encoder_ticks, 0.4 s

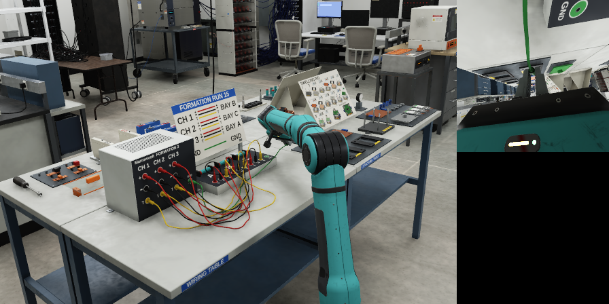R joints 44 12 88 -40 53 64, 583 -652 108, 1 -71 -70, 100 0 1, 11. Camera -305 1071 795, 54 -77 -35, -83 -56 -5
2544,2182,3045,1597,2646,2771,11

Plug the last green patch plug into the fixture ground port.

2570,2258,2836,1970,2956,2682,0
